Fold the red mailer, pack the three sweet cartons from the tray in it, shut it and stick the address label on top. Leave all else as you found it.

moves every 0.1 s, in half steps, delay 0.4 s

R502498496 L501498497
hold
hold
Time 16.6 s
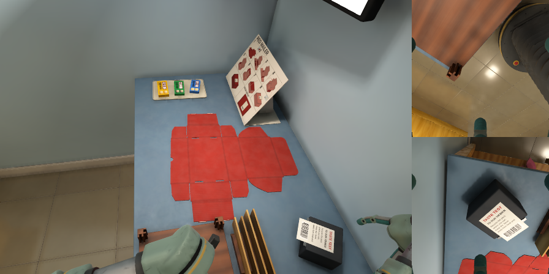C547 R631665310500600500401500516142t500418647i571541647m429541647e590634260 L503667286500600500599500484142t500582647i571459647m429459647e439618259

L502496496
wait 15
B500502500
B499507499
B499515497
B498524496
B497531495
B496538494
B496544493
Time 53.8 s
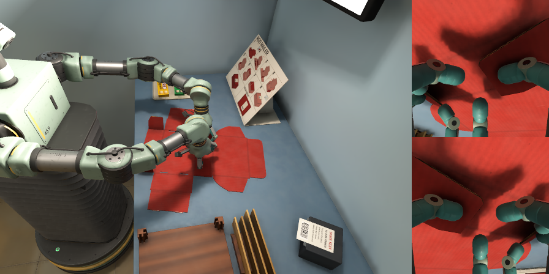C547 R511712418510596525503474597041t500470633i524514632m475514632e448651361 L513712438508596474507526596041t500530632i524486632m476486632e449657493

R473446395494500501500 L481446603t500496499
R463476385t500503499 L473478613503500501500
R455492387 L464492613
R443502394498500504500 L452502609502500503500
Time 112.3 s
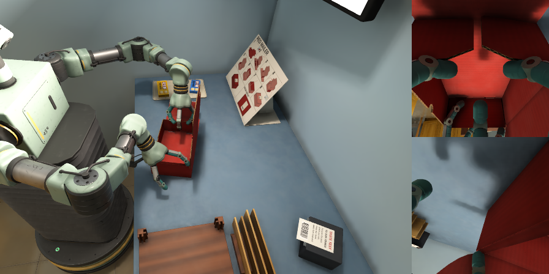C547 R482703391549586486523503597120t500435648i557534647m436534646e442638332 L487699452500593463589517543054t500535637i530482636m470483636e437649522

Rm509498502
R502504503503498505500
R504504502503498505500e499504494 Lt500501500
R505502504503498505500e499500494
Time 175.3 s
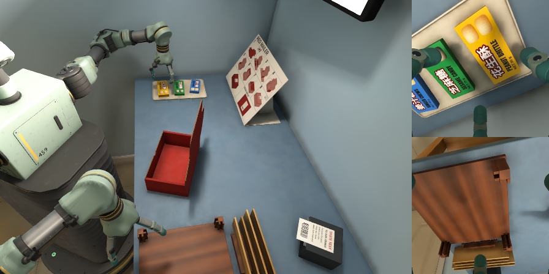C547 R465679323520598501550489586142t500418647i571541647m430541647e403629273 L461696538500600499402500481095t500556647i548472646m453472647e392654540

hold
L497496499
hold
L498496497
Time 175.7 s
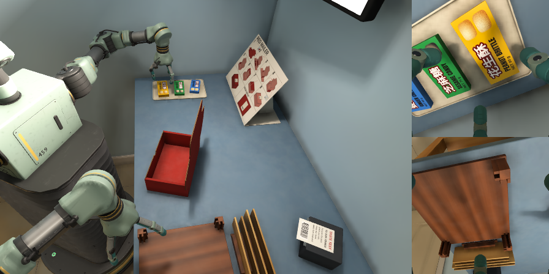C547 R465680323520598501550489586142t500418647i571541647m430541647e403630273 L461696538500600500402500480095t500556647i548472646m453472647e392654540

hold
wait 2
L497538499
L498578501
L497598499
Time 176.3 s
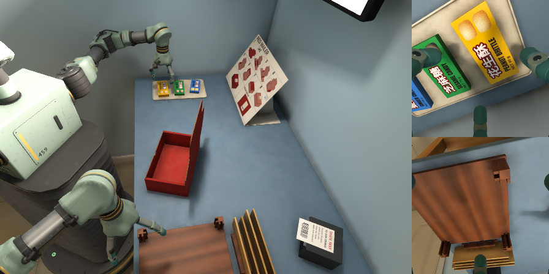C547 R465680323520598501550489586142t500418647i571541647m430541647e403629273 L461696538500600500402500480095t500556647i548472646m453472647e392654540

L497586499
L497552499
hold
L497504499
Lt500496500i496502500m504502500
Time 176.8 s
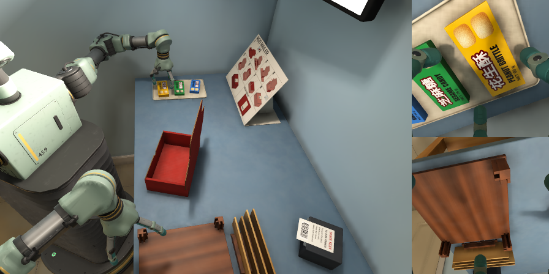C547 R465680323520598501550489586142t500418647i571541647m430541647e403630273 L461707538500600500402500480095t500556647i548472646m453472647e391658539

Lt500495500i496503500m504503500
Li496503500m504503500
Lt500497500i496503500m504503500
Lt500496500i496502500m504502500
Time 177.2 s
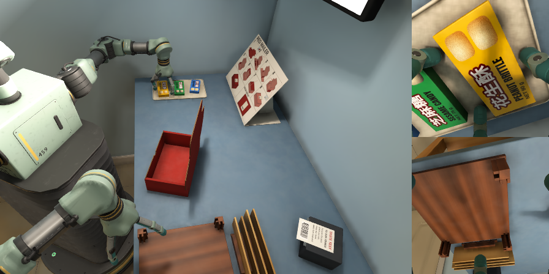C547 R465680323520598501550489586142t500418647i571541647m430541647e403629273 L461714538500600500402500480095t500556647i548472646m453472647e390661539

Lt500496500i495502500m504502500
Lt500495500i496502500m504502500
Lt500495500i496503500m504502500
Lt500500499i496503500m504503500
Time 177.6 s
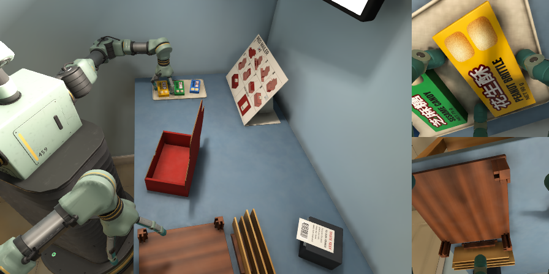C547 R465680323520598501550489586142t500418647i571541647m430541647e403630273 L461714538500600500402500480084t500551647i543476646m457476647e390661539

Li500501500m504503500
Li501500500m504503500
Li499500500m500501500
Lt500495500i495503499m504502499
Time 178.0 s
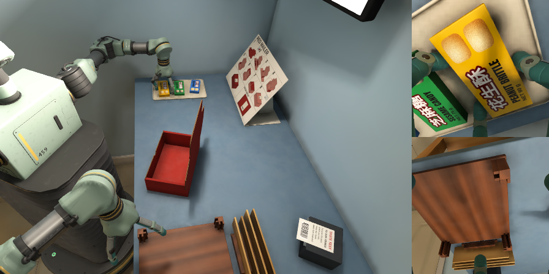C547 R465680323520598501550489586142t500418647i571541647m430541647e403630273 L461714538500600500402500480075t500548647i538478647m462478647e390661539

Lt500491499i490506498m508505498
L497492499t500489499i488507497m511507497
L497472499i491506498m509507498e505494501
L497448499t500488499i493507499m508508498e508488502
L499430498i496507499m506508498e509476504
L499426494500502500500
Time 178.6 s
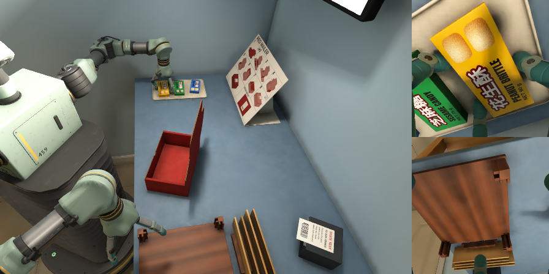C547 R465680323520598501550489586142t500418647i571541647m430541647e403630273 L461714538500600500402500480070t500547646i535479646m465479646e390661539

L500434481500514500500i497508499m505509499
L503444466500530500500
L505452455500542500500m504510499
L506454452500546500500
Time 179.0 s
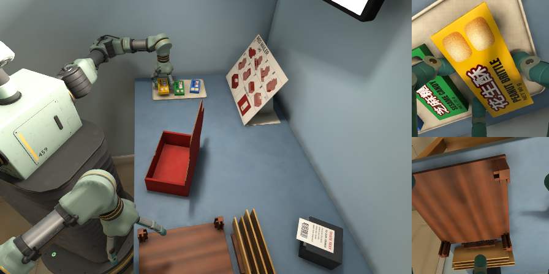C547 R465680323520598501550489586142t500418647i571541647m430541647e403630273 L460707538500600500402500480064t500547647i531480646m469480646e391659539

L507456449500546500500
L507456449500546500500
L507456449500546500500t500488498i498508499m503509498
L507456449500548500500
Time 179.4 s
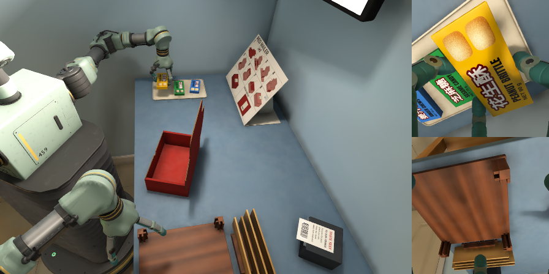C547 R465680323520598501550489586142t500418647i571541647m430541647e403630273 L461697533500600500400500497064t500547647i531481646m469480646e393653540

L507462449500548500500e531486497
L506468445498548501500e534490498
L507478442498546501500
L508486439500546500500i499508499m502509498
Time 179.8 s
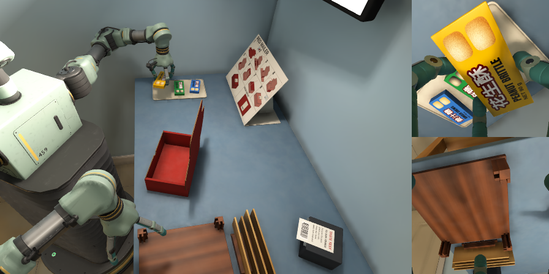C547 R465680323520598501550489586142t500418647i571541647m430541647e403630273 L462691526500600500402500521064t500547647i531481646m469481646e396650540

L508492436500546500500
L508496436500546500500
L510496435500546500500
L508496436500546500500
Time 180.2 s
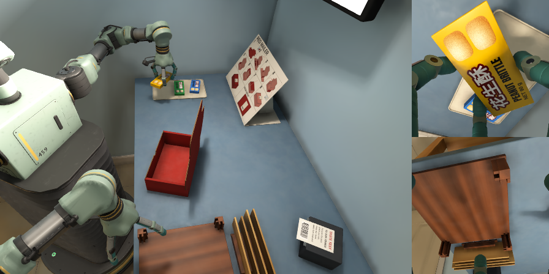C547 R465680323520598501550489586142t500418647i571541647m430541647e403630273 L464685515500600500414500551064t500548647i531481646m469481646e402647539

L510496435500548500500
L507496435500548500500
L508496436500546500500
L508496436499546498500
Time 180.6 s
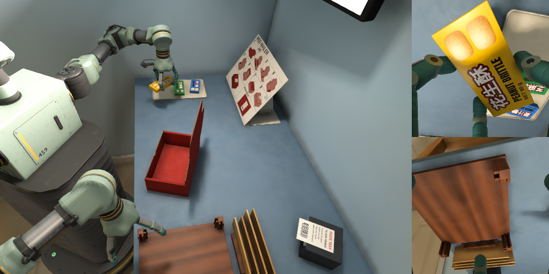C547 R465680323520598501550489586142t500418647i571541647m430541647e403630273 L466685506500600500428500570065t500548647i531482646m469481646e407646538

L508496436497546499500
L510496435500546500500
L509496434500546500500
L510496435500546500500
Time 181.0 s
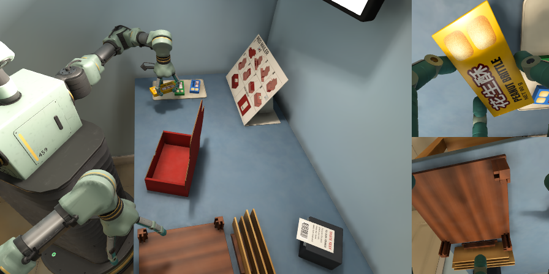C547 R465680323520598501550489586142t500418647i571541647m430541647e403630273 L467685495500600500451500587065t500548647i531482646m469481646e414645537

L508496436500548500500
L508496436500548500500
L507496435500548500500
L507496435499546498500
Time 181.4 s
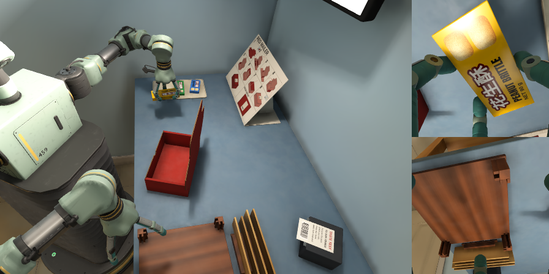C547 R465680323520598501550489586142t500418647i571541647m430541647e403629273 L469685484500600500476500597065t500548647i531482646m469481646e423644534

L508496436499546498500e556490466
L508496436500546500500e557488463
L508496436500546500500
L507498435500546500500
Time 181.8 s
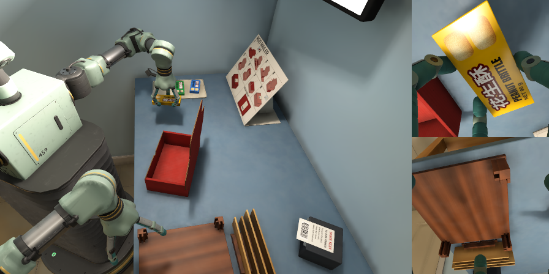C547 R465680323520598501550489586142t500418647i571541647m430541647e403629273 L471685472500600500508500600065t500548647i531482646m469481646e435643528

L510496435500546500500
L510496435500546500500
L508496436500546500500
L508496436499548498500
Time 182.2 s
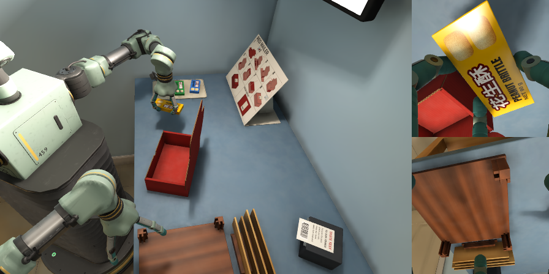C547 R465680323520598501550489586142t500418647i571541647m430541647e403630273 L473685461500600500535500594065t500548647i531482646m469481646e444641522

L508496436499548498500
L508496436499546498500
L507496435500546500500
L507496435500546500500
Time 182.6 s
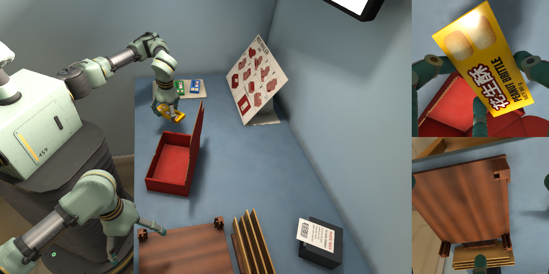C547 R465680323520598501550489586142t500418647i571541647m430541647e403629273 L475685450500600500559500581065t500548647i531482646m469481646e453640514

L510498435500546500500
L508498436500546500500
R497498499 L508500436500546500500
L508500436499548498500
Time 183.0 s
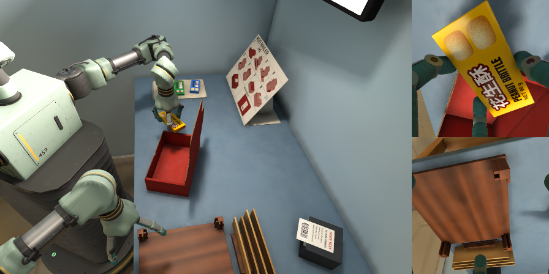C547 R465680323520598501550489586142t500418647i571541647m430541647e403629273 L476685439500600500579500561065t500548647i531482646m469481646e461639505

L508504436499548498500
L509506438499546498500
L509508438500546500500
L509510438500546500500
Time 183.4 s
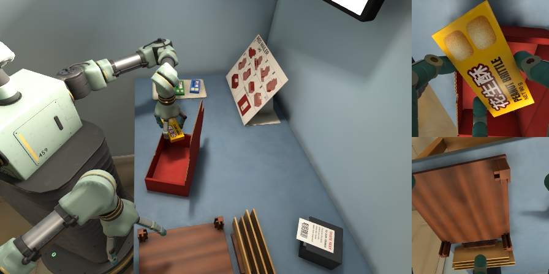C547 R465680323520598501550489586142t500418647i571541647m430541647e402629273 L478685428500600500593500537065t500548647i531482646m469481646e468637495

L508510439500546500500
L507510442499544498500
L504506460499532498500
L501502478
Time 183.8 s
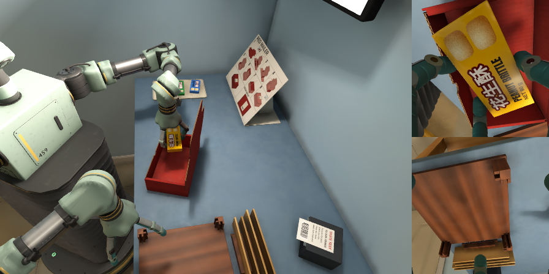C547 R465680323520598501550489586142t500418647i571541647m430541647e402629273 L480686418500600500599500513065t500548647i531482646m469481646e471637488

hold
hold
hold
L498538504
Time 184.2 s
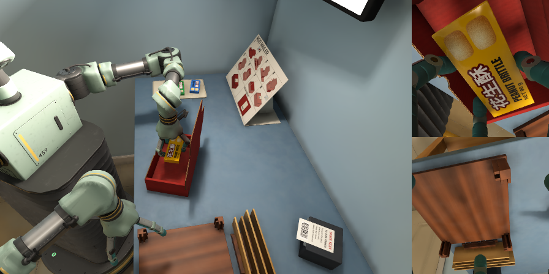C547 R465680323520598501550489586142t500418647i571541647m430541647e402629273 L481689408500600500599500486065t500548647i531482646m469481646e475636478

L498580504
L498612504
L497612502
L497592502
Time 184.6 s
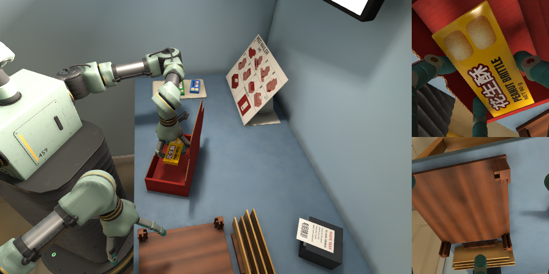C547 R464680323520598501550489586142t500418647i571541647m430541647e402629273 L481689408500600499599500485065t500548647i531482646m469481646e475637478

L497566502t500490498i499505499m502505499
L498534501t500497500i500502500m500502500
Lt500501500i501500500m499500500
Lt500502500i502499500m498499500
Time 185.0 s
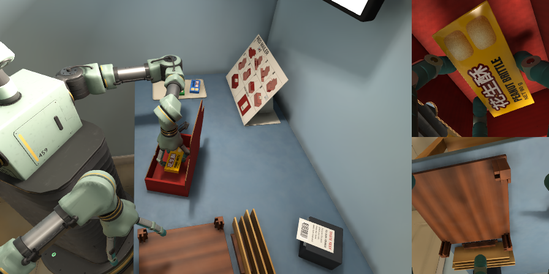C547 R465680323520598501550489586142t500418647i571541647m430541647e402629273 L481704408500600500599500485065t500548647i531482646m469481646e476646479

L497498499t500503500i503498500m497499500
Lt500503500i504498500m496498500
Lt500508500i513493500m487493500
Lt500505500
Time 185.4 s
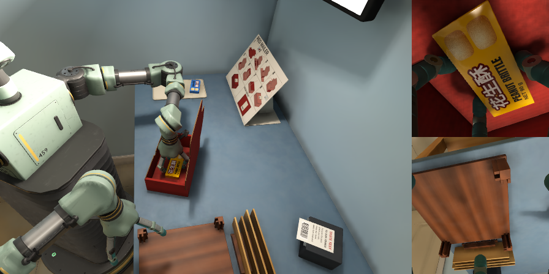C547 R464680323520598501550489586142t500418647i571541647m430541647e402629273 L481713408500600499599500485067t500550647i532481646m468480646e475652479

Lt500501500
Lt500496500i504498500
L498490501
L498454501m499500501
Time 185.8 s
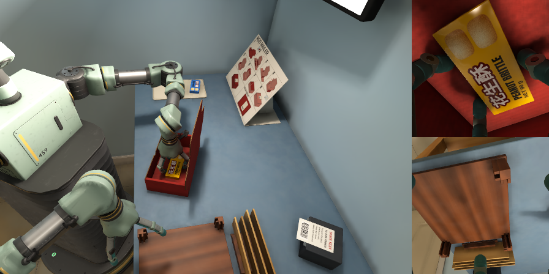C547 R464680323520598501550489586142t500418647i571541647m430541647e402629273 L481713408500600499599500485082t500556647i540477646m461476646e475652479

L498410501
L498376501
L498372504500498500500t500502500i502499500m498499500
L496408521501484502500
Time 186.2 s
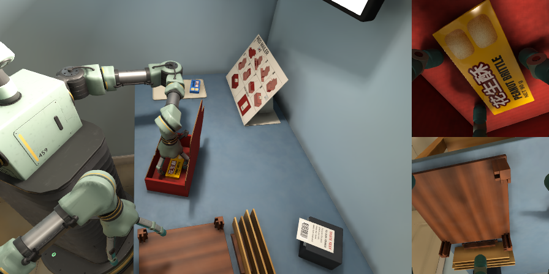C547 R465680323520598501550489586142t500418647i571541647m430541647e402629273 L481713408500600499599500485090t500554647i546474646m455473646e475652479

L497452542501470502500
L499488559501458502500m499500500
L498500567500454500500
L498502567500452500500
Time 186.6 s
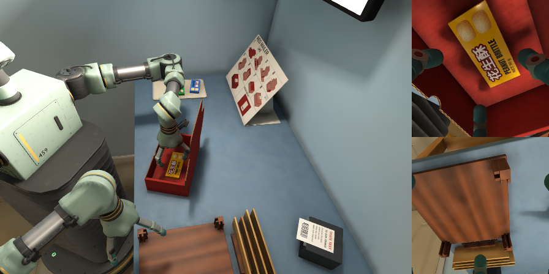C547 R464680323520598501550489586142t500418647i571541647m430541647e402629273 L481694409501600499599499486092t500554647i546473646m453473647e475639479

L497500565500452500500
L496500563500452500500
L496500563502452499500
L496502563502452499500
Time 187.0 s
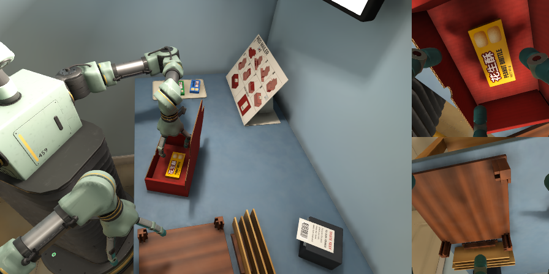C547 R465680323520598501550489586142t500418647i571541647m430541647e402629273 L481691417500600500600500506094t500555647i547473646m452472647e472639486

L497500565500454500500
L499500564500454500500
L499500564500454500500
L498500562500452500500
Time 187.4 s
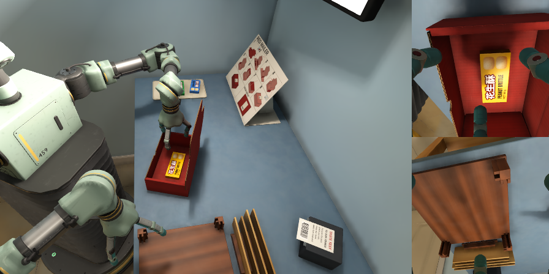C547 R464680323520598501550489586142t500418647i571541647m430541647e402629273 L481691429500600500593500537094t500555647i547473646m452472647e466641499

L496500563500452500500
L496500563500452500500
L497500565501454502500
L497500565501454502500
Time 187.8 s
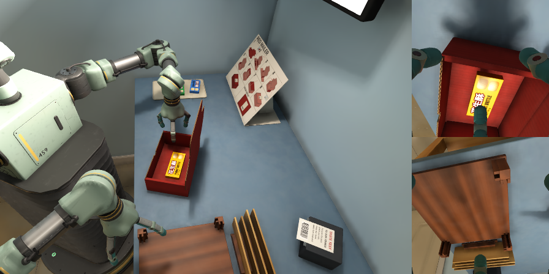C547 R465680323520598501550489586142t500418647i571541647m430541647e402629273 L482692440500600500579500561094t500555647i547473646m452472647e459643508

L498500562500454500500
L498500562502452499500
L498500562502452499500
L497500565500452500500
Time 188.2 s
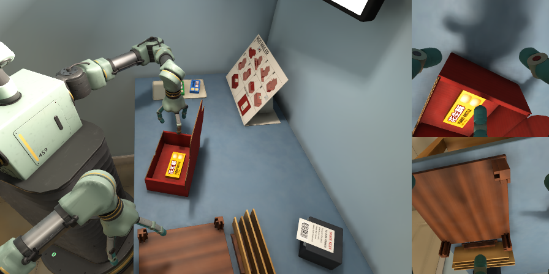C547 R465680323520598501550489586142t500418647i571541647m430541647e402629273 L482692451500600500559500581094t500555647i547473646m452472647e451644516

L496500563500452500500
L496500563500452500500
L498500562500454500500
L498500562500454500500
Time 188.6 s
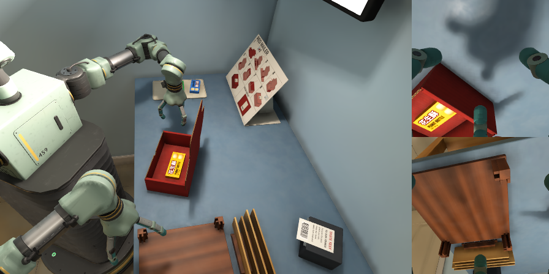C547 R465680323520598501550489586142t500418647i571541647m430541647e402629273 L482693461500600500537500593094t500555647i547473646m452472647e446645520

L498498562500454500500
L496498563502452499500
L497500565502452499500
L496500563502452499500
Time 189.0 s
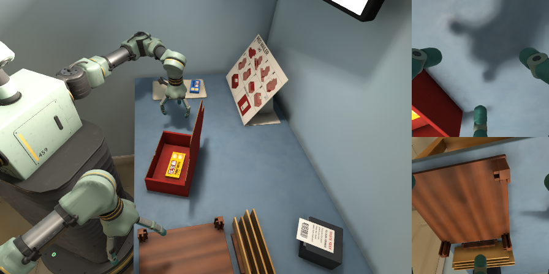C547 R465680323520598501550489586142t500418647i571541647m430541647e403629273 L482693472500600500509500600094t500555647i547473646m452472647e438645526

L496500563500452500500
L496500563500452500500
L498500562500454500500
L498500562500454500500
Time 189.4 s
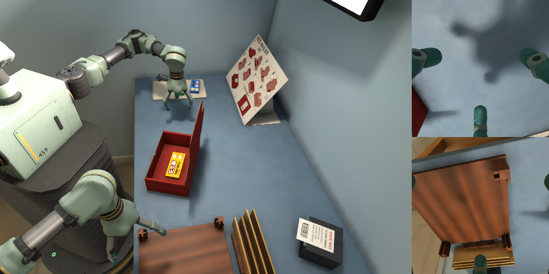C547 R465680323520598501550489586142t500418647i571541647m430541647e403630273 L482694483500600500481500598094t500555647i547473646m452472647e430645530

L498498562500454500500
L496498563500452500500
L496500563502452499500e477504509
L496500563502452499500e482504509
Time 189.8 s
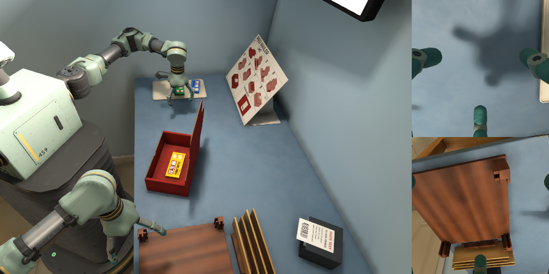C547 R465680323520598501550489586142t500418647i571541647m430541647e403630273 L482694494500600500454500589094t500555647i547473646m452472647e424644533

L499500564500452500500e485506507
L499498564500454500500e484502505
L498500562500454500500e489502505
L496500563502454499500e489502505
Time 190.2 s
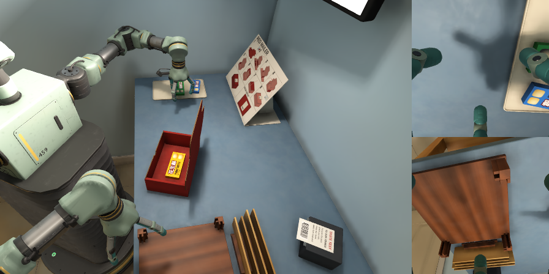C547 R465680323520598501550489586142t500418647i571541647m430541647e402630273 L482695505500600499431500573094t500555647i547473646m452472647e419644535

L496498563502452499500
L496498563500452500500
L496500563500452500500
L496500563500452500500
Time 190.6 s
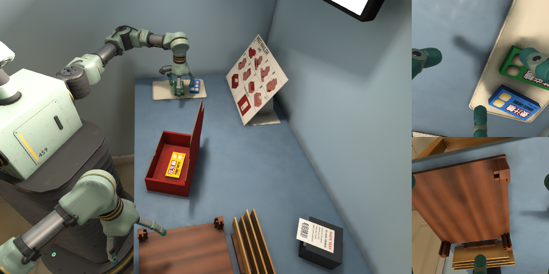C547 R465680323520598501550489586142t500418647i571541647m430541647e402630273 L483695516500600499414500551094t500555647i547473646m452472647e415645536

L498500562502454499500
L498500562502454499500
L499498559502456499500
L497498542500468500500
